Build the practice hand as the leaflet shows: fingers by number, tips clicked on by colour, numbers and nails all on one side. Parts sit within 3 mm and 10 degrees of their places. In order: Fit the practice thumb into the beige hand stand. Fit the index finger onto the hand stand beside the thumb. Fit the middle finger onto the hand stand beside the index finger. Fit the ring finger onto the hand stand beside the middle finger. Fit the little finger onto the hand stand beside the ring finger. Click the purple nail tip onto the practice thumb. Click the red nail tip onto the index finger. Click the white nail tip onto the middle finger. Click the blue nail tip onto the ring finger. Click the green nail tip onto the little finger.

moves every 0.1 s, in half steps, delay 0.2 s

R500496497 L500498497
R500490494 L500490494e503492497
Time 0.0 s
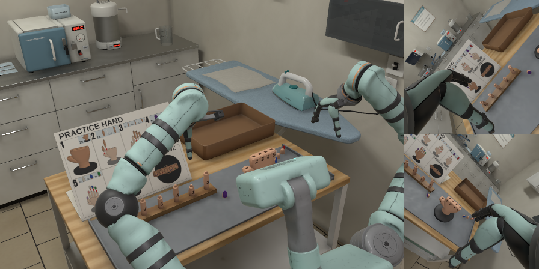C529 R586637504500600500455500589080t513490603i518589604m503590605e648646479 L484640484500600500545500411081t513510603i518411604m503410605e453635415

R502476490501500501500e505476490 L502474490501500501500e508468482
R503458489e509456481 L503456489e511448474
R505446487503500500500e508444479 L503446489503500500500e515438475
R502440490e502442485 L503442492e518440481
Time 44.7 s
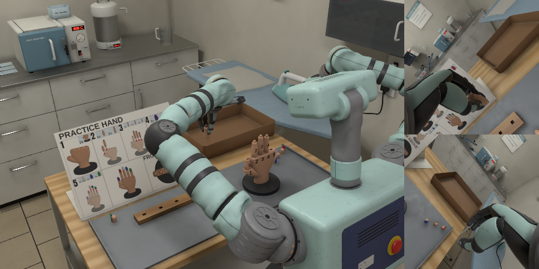C529 R593650579500600500439500579028t513519604i518560605m503560605e670626526 L503655541500600500553500415011t513473604i517450605m503450605e478615456

L609480532
L612494527
L611510520
L603532508
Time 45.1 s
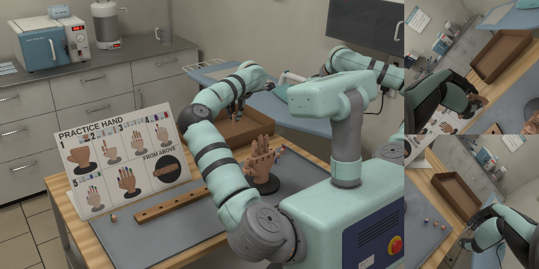C529 R593650579500600500439500579028t513519604i518560605m503560605e670626526 L527649550500600500553500415011t513473604i517450605m503450605e497611468

L591552498
L564562490e539518516
L539562483
L521552481
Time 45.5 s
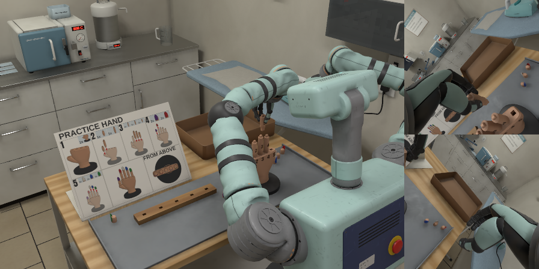C529 R593650579500600500439500579028t513519604i518560605m503560605e670626526 L550656553500600500553500415011t513473604i517450605m503450605e514614475

L509540483
L503522492
hold
hold
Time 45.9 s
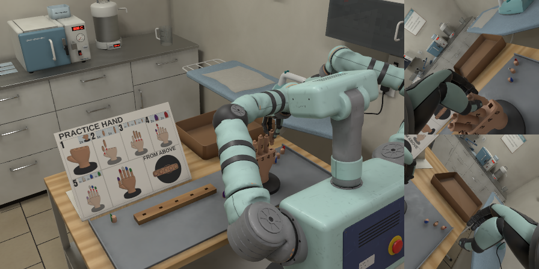C529 R593650579500600500438500579028t513519604i518560605m503560605e670626526 L556668550500600501552501415011t513473604i517450605m503450605e516617476

hold
L499496496
hold
L499496496
L497496494
hold
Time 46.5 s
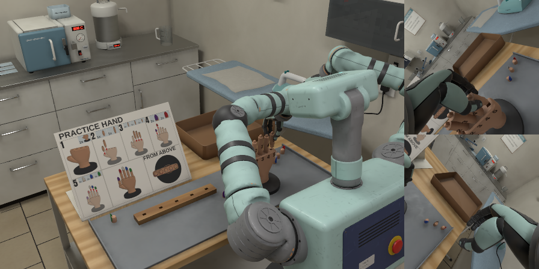C529 R593650579500600500438500579028t513519604i518560605m503560605e670626526 L557670550500600501552500415011t513473604i517450605m503450605e516617476

hold
hold
L501502499496500504500
L503506497494498508500
L502506496
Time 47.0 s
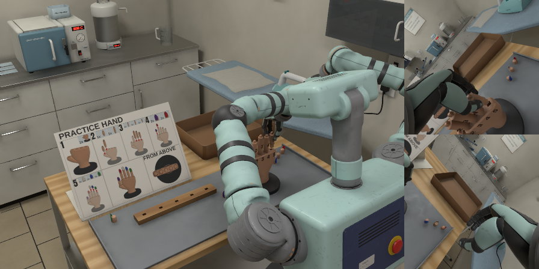C529 R593650579500600500438500579028t513519604i518560605m503560605e670626526 L556670550500600501552500415011t513473604i517450605m503450605e515617476

L500506497499500501500
L499506496t500488496i500508498m500505497
L499504496
L497502497
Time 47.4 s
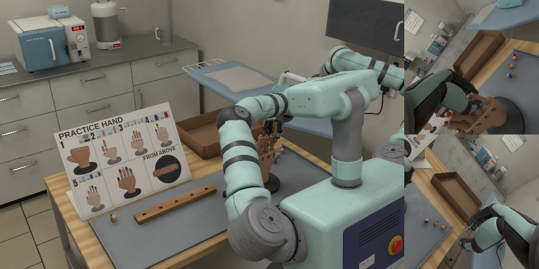C529 R593650579500600500439500579028t513519604i518560605m503560605e670626526 L557672550496600497553500415011t513473604i517450605m503450605e518618477

hold
hold
hold
L500502497500498503500
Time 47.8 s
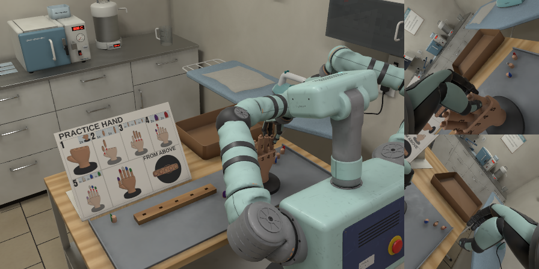C529 R593650579500600500438500579028t513519604i518560605m503560605e670626526 L556673550497600497553499415010t512473604i518450605m503450605e518619477

L503508497498496504500e514520509
L503508497
L500508497
hold
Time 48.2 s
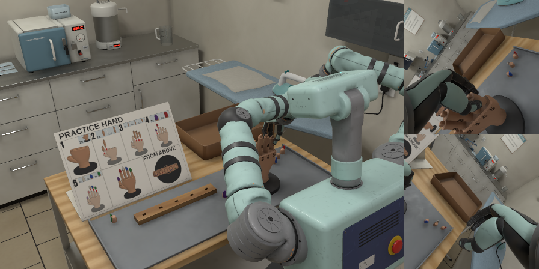C529 R593650579500600500438500579028t513519604i518560605m503560605e670626526 L557674550495600496554500416010t512473604i518450605m503450604e519620478

hold
hold
hold
Lt501494498i500504499m500502499
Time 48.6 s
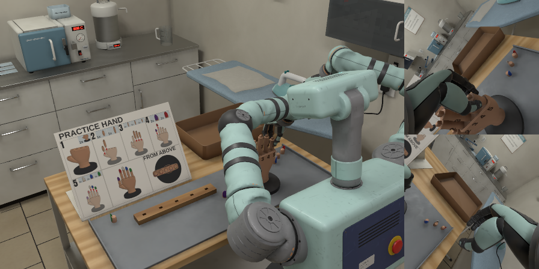C529 R593650579500600500438500579028t513519604i518560605m503560605e670626526 L557675550495600496554500416010t512473604i518450605m503450604e519621478

Lt501500500i500500501m500501500
Lt500501500i500499500m500499500
Lt500502500i500498500m500498500
Lt500502500i500498499m500497500
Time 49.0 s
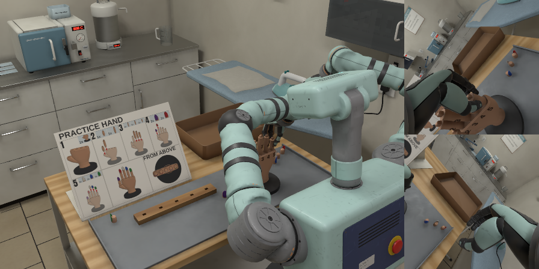C529 R593650579500600500438500579028t513519604i518560605m503560605e670626526 L557675550495600496554500416011t512474604i518450606m503450605e519621478

Lt500503500i500497500m500497500
Lt500506500i500492500m500493500
Lt500504500
Lt501503500m501495500
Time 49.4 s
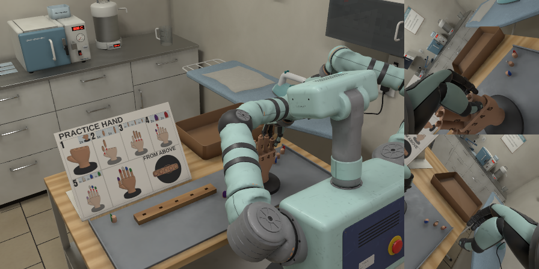C529 R593650579500600500438500579028t513519604i518560605m503560605e670626526 L557675550495600496554500416016t512476604i518448605m503447605e519621478

hold
hold
hold
L499488496
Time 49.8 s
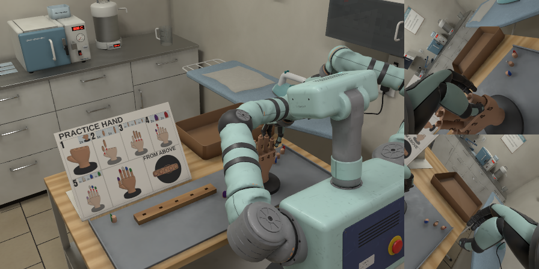C529 R593650579500600500438500579028t513519604i518560605m503560605e670626526 L557675550495600496554500416027t513480604i518440606m503441605e519621478

L499470496
L496448496500502500500e497488494
L492430491500504500500e490480490
L470430479500510500500e462476486
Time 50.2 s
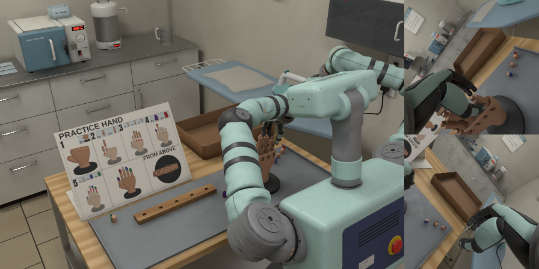C529 R593650579500600500438500579028t513519604i518560605m503560605e670626526 L557671550495600496554500416027t513481604i518440606m504441605e519620478

L439444464501516499500e416484477
L414470451500518497500
L402502447500520497500
L406530448500524497500
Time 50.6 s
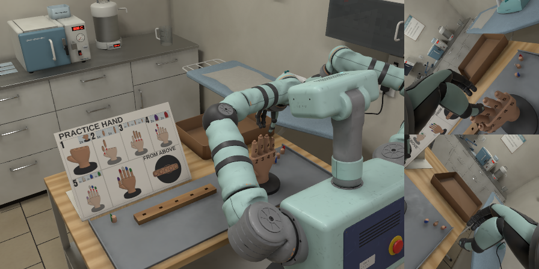C529 R593650579500600500438500579028t513519604i518560605m503560605e670626526 L548659545495600498546500411027t513481604i518440606m504440605e509615474

L416552450500524497500
L425568455500524497500
L434582461497524497500
L445592467497524497500
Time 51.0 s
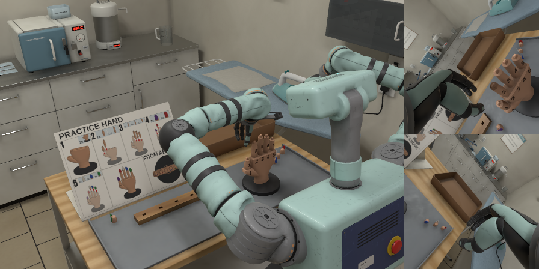C529 R593650579500600500438500579028t513519604i518560605m503560605e670626526 L528667535497600500530501405027t513481604i518440606m504440605e483620464

L456596473500522497500
L468594480500520497500
L481584485500516497500
L490570490500512497500
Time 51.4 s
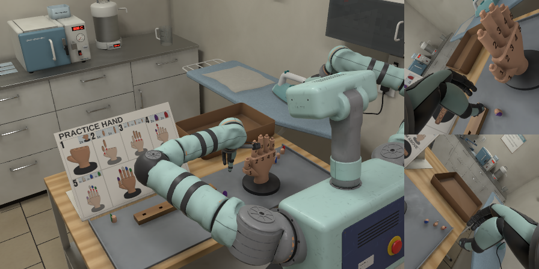C529 R593650579500600500438500579028t513519604i518560605m503560605e670626526 L517688529499600500513500401027t513481604i518440606m504440605e467637454

L495556494500510500500
L499536496500506500500
L500514497
hold
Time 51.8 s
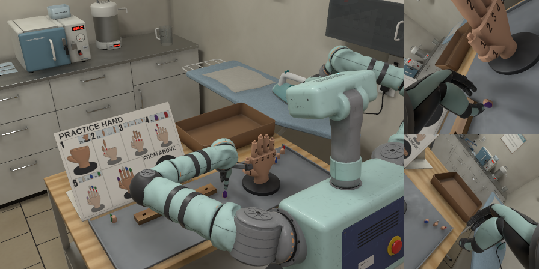C529 R593650579500600500438500579028t513519604i518560605m503560605e670626526 L515702527500600499504499400027t513481604i518440606m504440605e464649451

hold
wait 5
L499504499500490500500
L499512499501482499500
L499524499503484500500
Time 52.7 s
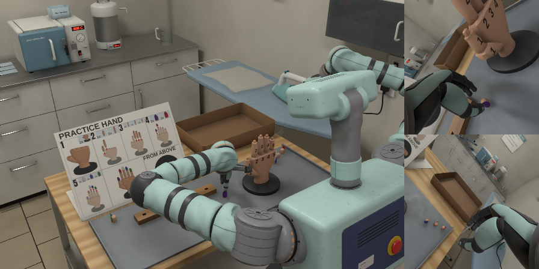C529 R593650579500600500438500579028t513519604i518560605m503560605e670626526 L515703527500600500503500400027t513481604i518440606m504440605e464650451

L500532497501488501500
L500530497
L500524497
L500512497
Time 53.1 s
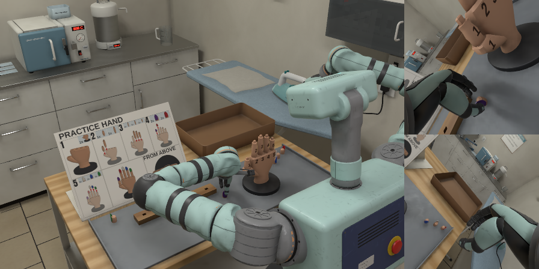C529 R593650579500600500438500579028t513519604i518560605m503560605e670626526 L515709528500600500515500401027t513481604i518440606m504440605e465654452

L500502497
hold
hold
L499496496t500498501i500504500m500502501
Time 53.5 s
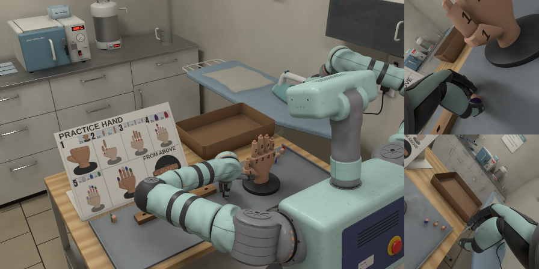C529 R593650579500600500438500579028t513519604i518560605m503560605e670626526 L515713528500600500516500401027t513481604i518440606m504440605e465656453

Lt500495501i500506500m500507501
Lt500495500i500506499m500509500
Lt500494500i500507500m500506500
Li500503500
Lt500495498i499503499m500500499
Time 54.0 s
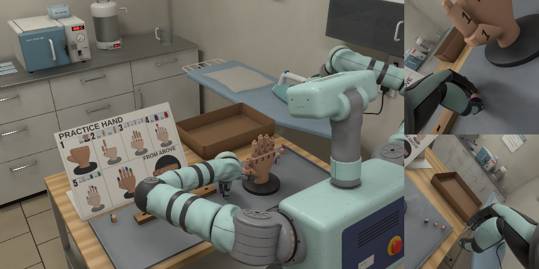C529 R593650579500600500438500579028t513519604i518560605m503560605e670626526 L515713527500600500516500401019t513477605i518445606m504446606e465656452

Lt501491497i499505498m500502499
L500496497t501491497i499506498
L500482497500498500500m500503499
L501464499500494500500i500507498
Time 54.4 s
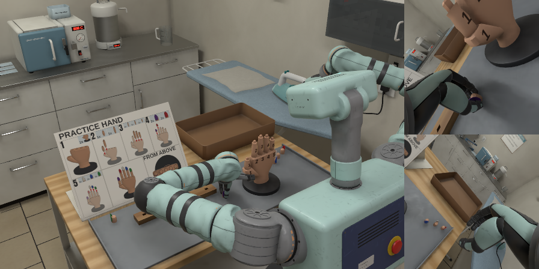C529 R593650579500600500438500579028t513519604i518560605m503560605e670626526 L515713527500600500516500401013t513474604i518448605m504448605e465656452

L504442499500486500500t500492498m500503499
L508422500500478500500t500491498
L520404506500468500500
L534396510500460500500t501489497i499508498m500503499
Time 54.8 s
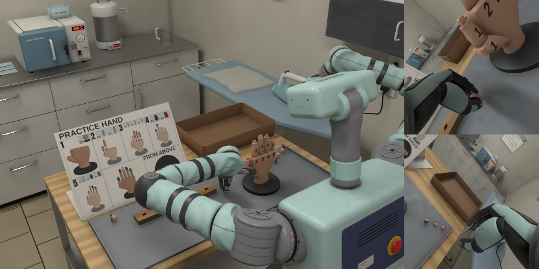C529 R593650579500600500438500579028t513519604i518560605m503560605e670626526 L515706528500600500521500402012t513473604i518448605m503449605e466652454

L545398516500458500500t502488496i499509497m500504498
L553406519500460500500
L556424519500466500500t502487496m500505498
L552446518500474500500i499509497
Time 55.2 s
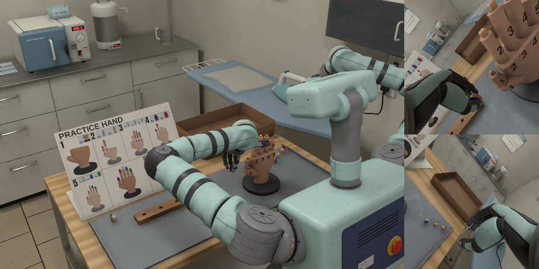C529 R593650579500600500439500579028t513519604i518560605m503560605e670626526 L522685530500600500547500412011t512473604i518449605m503449605e475635462

L538478511501484501500
L522502507501490501500
L510508502
hold
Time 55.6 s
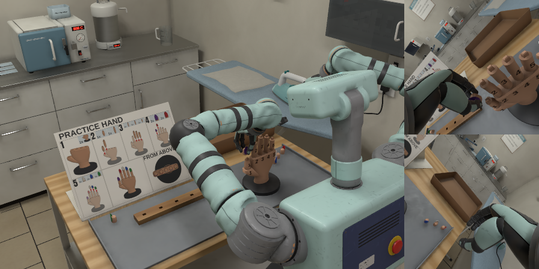C529 R593650579500600500438500579028t513519604i518560605m503560605e670626526 L533674535500600500564500423011t513473604i517449605m503450605e489623469

hold
hold
L502502496503502500500
L502508496504504502500
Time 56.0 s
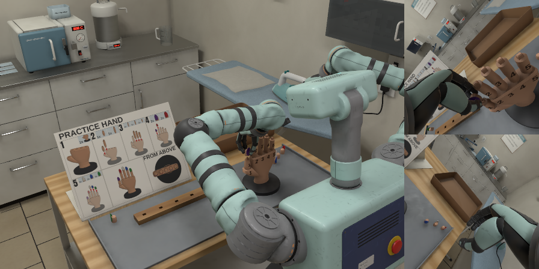C529 R593650579500600500438500579028t513519604i518560605m503560605e670626526 L534675535500600500566501424011t513473604i517449605m503450605e491623470

L500510497
L500508497
L500506497
L499504496
